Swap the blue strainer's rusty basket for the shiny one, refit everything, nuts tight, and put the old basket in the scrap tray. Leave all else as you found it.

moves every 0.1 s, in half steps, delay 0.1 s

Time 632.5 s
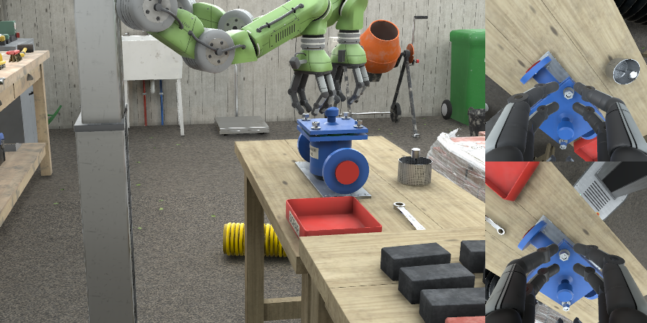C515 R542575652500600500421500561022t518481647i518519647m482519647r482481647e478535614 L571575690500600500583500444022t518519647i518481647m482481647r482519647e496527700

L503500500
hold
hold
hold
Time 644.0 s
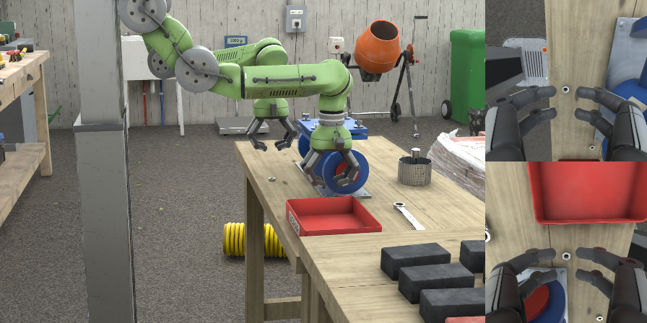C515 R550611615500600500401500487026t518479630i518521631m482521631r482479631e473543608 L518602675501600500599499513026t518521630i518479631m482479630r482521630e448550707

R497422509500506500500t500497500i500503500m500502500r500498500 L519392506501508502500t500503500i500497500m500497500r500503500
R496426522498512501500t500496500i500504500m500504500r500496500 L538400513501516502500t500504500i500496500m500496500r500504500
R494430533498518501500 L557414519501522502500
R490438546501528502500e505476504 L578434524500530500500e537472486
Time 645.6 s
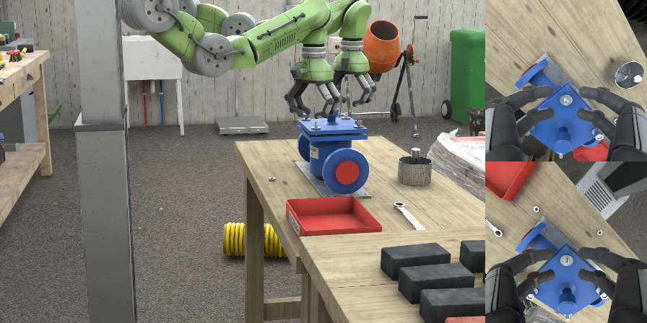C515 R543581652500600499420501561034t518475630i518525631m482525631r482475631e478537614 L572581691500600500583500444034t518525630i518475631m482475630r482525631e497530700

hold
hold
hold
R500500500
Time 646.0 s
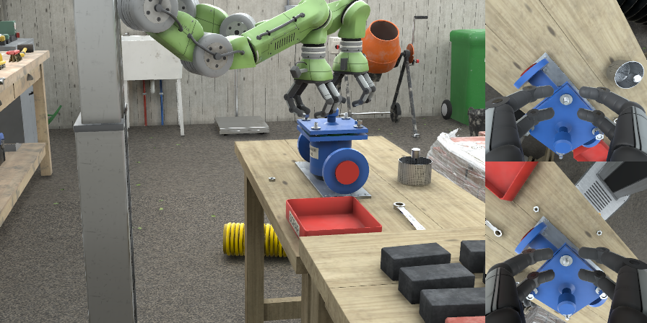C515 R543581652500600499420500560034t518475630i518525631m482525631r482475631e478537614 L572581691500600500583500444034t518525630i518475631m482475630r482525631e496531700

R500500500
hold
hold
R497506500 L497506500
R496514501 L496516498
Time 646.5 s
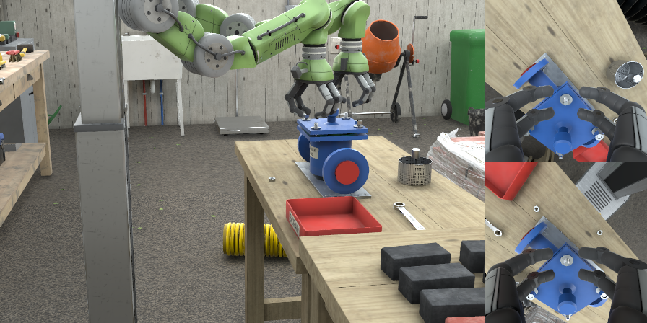C515 R543582652500600499420500560034t518475630i518525631m482525631r482475631e478538614 L572582691500600500583500444034t518525630i518475631m482475630r482525631e496531700

R497524502 L496524498
R498528501 L497530500
R497528500 L498528501
R499524498502500499500 L497524500
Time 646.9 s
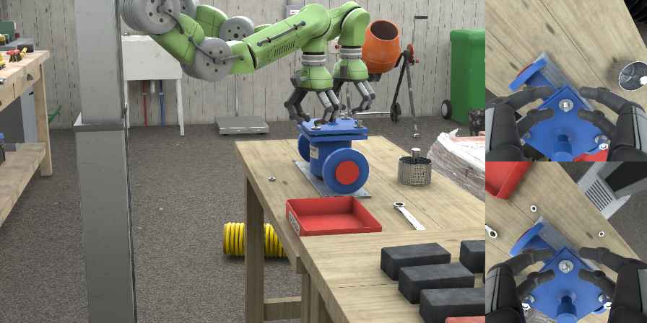C515 R543588652500600499420500560034t518475630i518525631m482525631r482475631e478540614 L572588691500600500583500444034t518525630i518475631m482475630r482525631e496533700

R497516500 L497514500
R497506500t500505501i500497500m500497500r500503500 L497506500t500495500i500503500m500503500r500497500
R497502500t500507501i500491500m500491500r500509500 L498502501500500500500t500493500i500509500m500508500r500492500
Rt500506500i500489500m500489500r500511500 Li500511500m500510500r500490500
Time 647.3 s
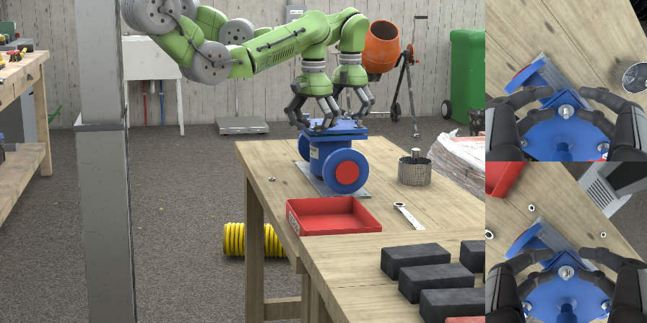C515 R543590652500600500420500560027t518479631i518522631m482523631r482477631e477542613 L572590691500600500583500444027t518521631i518478631m482478630r482522631e495534700

Ri500495500m500495500r500506500 Li500505500m500505500r500495500
Ri500496499m500495499r500505499 Li500504500m500505500r500495500
Rt500501500i500498500m500500499r500500499 L497500500t500499500i500502500m500499500r500500499
Rt500502500 Lt500498500
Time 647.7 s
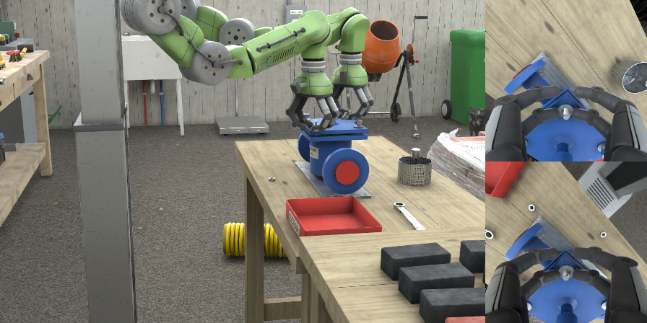C515 R543590652500600500420500560017t518482631i518515631m482517631r482483631e477542613 L572590691500600500583500444017t518518630i518485631m482483631r482517631e496534700

Rt500499500i500499500m500499499r500502499 Lt500499500m500501499r500499499
Rt500501499i500497498m500495498r500505498 Lt500499499i500503498m500505498r500495499
R498500501t500502498i500495497m500493497r500507497 Lt500499498i500505497m500507497r500493498
hold
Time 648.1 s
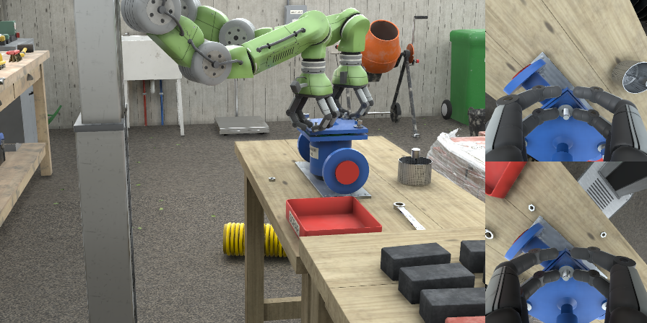C515 R543590652500600500420500560013t518484630i518512629m482517630r482483631e477542613 L572590690500600500583500444012t518516630i518488629m482482630r482517630e496534700

Rt500502499i500496498m500492497r500508497 Lt500499499i500504498m500507497r500493497
Rt500502499m500491496r500509496 Lt500498500m500508497r500492497
R497498500i500497499r500510496 L497498500i500503499m500509496r500491496
R497486500t500502499i500497499m500490495r500511495 L497484500t500498499m500510496r500490496
R499472498i500497499m500489495 L496468501t500498499i500503499m500510495r500489495
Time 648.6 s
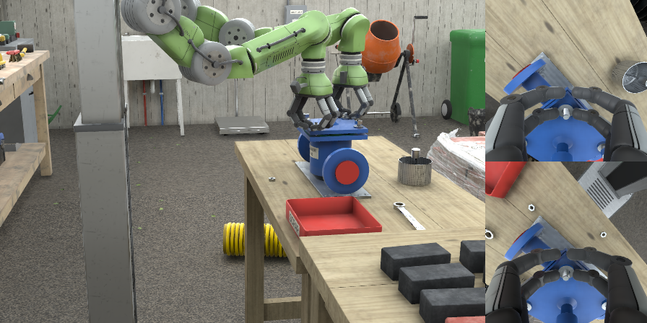C515 R543590652500600500420500560006t518486628i518508627m482517631r482483631e477541613 L572590690500600500583500444006t518514629i518492627m482483631r482517631e496534700

R504464492500498500500t500504499i500496498m500487494r500513494 L490452500500498500500t500496498i500505498m500512494r500487494
R511466480500492500500t500503500i500497499m500487495 L476452500500492500500t500497499i500504499m500512495
R526472457500482500500t500498503i500508504m500497500r500503500 L440468501500478500500t500502503i500492504m500503500r500497499
R540478435500472500500m500496499 L407488499500466500500m500503500r500496499
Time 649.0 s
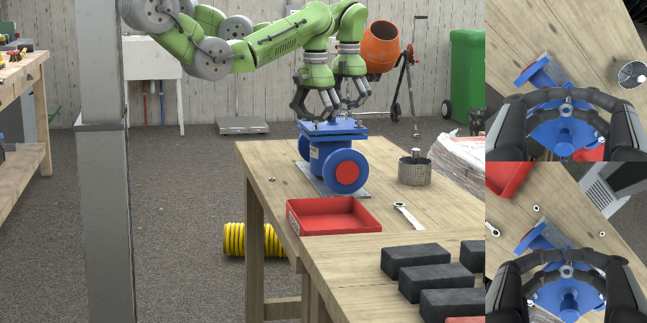C515 R545583649500600500418500557000t518490628i518505626m482517631r482484631e479538613 L568581691500600500585500448000t518511627i518496626m482484631r482517631e490533700

R547482424500466500500 L390498499500462500500
R543488419499464498500r500504498 L387500499500460503500m500504499r500496499
R529512419499462498500m500495498 L388502497500458503500m500505498r500495498
R508538424497460500500r500505497 L390504499500458503500
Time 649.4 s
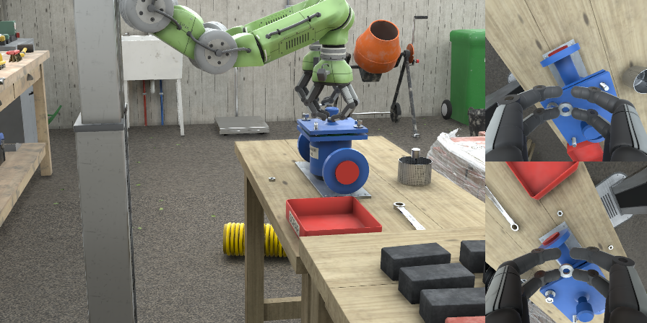C515 R554580633500600501406500535011t518486631i518513630m482516632r482484632e482535611 L546580690501600500596499474011t518514631i518487630m482483632r482516632e469538702

R481560445497466500500m500494498 L392514499500460503500m500506498r500494498
R459574465499472498500m500494497r500506497 L395530500500462503500m500506497e403512519
R448580478499478498500 L408556501501466502500m500507497r500494497
R446580482499480498500m500493497r500507497e442518490 L425576501501474502500r500493497e454514510
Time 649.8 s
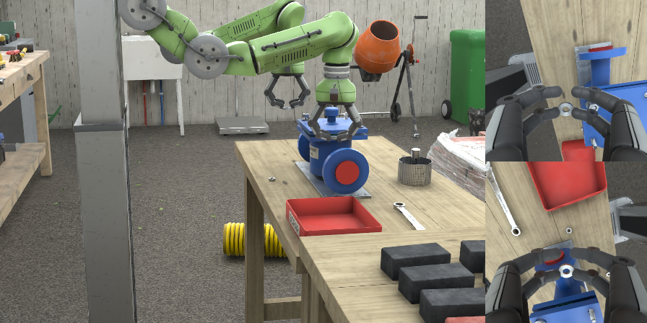C515 R550594622500600500401500512012t518486631i518513630m482516632r482484632e473540608 L524585690501600500600499502011t518514631i518487630m482484632r482516632e448542706

R447580483499480498500m500493496r500507496 L453592499500484503500m500507496r500493496
R447580483500480500500m500492496r500508496 L476604500500492500500m500508496
R449580482500482500500 L490608500499496498500r500492496
R451580483500482500500 L497606500m500509495
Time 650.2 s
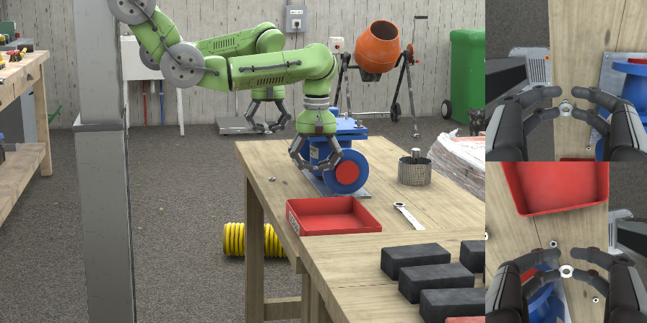C515 R539611618500600500400500497012t518486631i518513630m482516632r482484632e462543606 L515605690500600500599500513011t518514631i518487630m482484632r482516632e441548708

R458572485499484498500m500491495r500509495 L500598500r500491495
R467560491499488498500 L498586501m500510494
R482544495m500490494r500510495 L498564501
R494532499t500497500i500504500m500493494r500507495 L500542500t500503500i500496500m500507494r500493494
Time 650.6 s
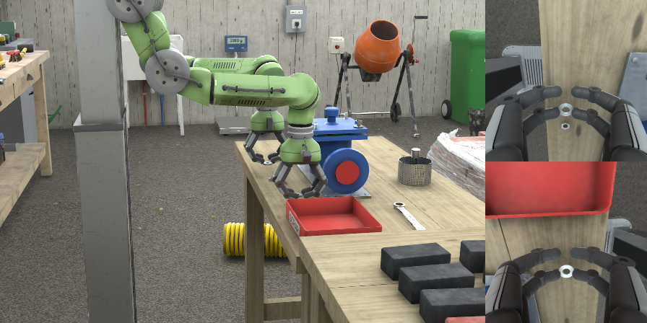C515 R531626616500600500401500487012t518486631i518513630m482516632r482484632e456546606 L515625690499600500599501513011t518514631i518487630m482484632r482516632e441552708

R499516498t500491500i500509500m500499495r500501495 L500520500t500509500i500491500m500501495r500499495
Rt500489500i500511500m500503495r500497495 Lt500510500i500489500m500497495r500503495
R498500501t500492500m500504496r500496496 Lt500508500m500496496r500504496
Rt500497500m500506499r500494499 Lm500494499r500505499
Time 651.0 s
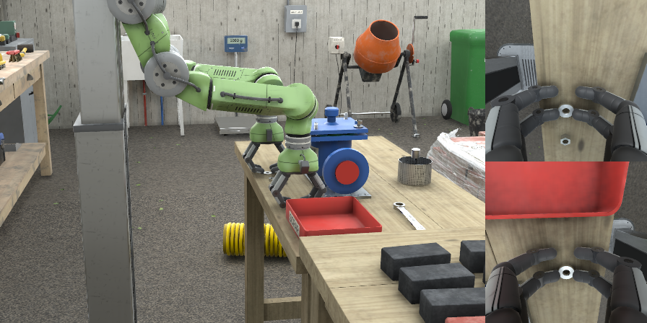C515 R531629615500600500401500487030t518477631i518522630m482517627r482482627e457547606 L515629690500600500599500513029t518523631i518478631m482483627r482518628e441552708

Rm500506503r500494503 Lt500501500m500494503r500506503
Rm500505504 Lm500495504
Rr500497503 Lr500503503
hold
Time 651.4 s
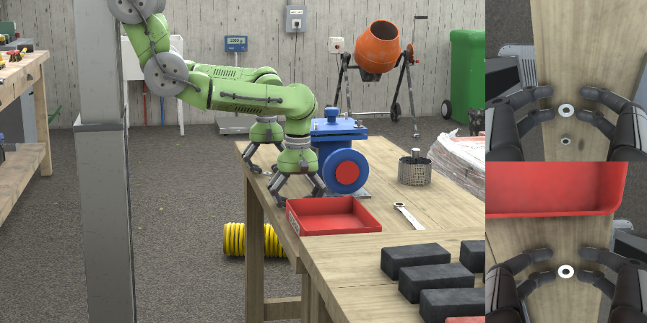C515 R530629616500600500401500487034t518475631i518525631m482524630r482476630e457547606 L515629690500600500599500513034t518525631i518475631m482476630r482524630e441552708

hold
hold
R499474498 L500490500
R499448498 L500478500
R498420501 L497464500
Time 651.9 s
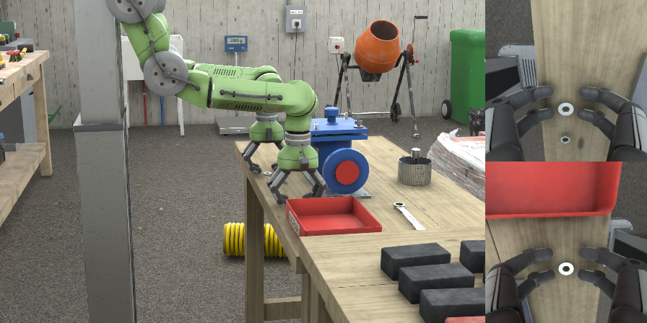C515 R531624615500600500401500487034t518475631i518525631m482525630r482475630e456545606 L515627690500600500599500513034t518525631i518475631m482475630r482525630e441552708

R498402501 L497454500
R502392499500498500500 L497444500
R503400498 L500444500
R503436498 L500464500
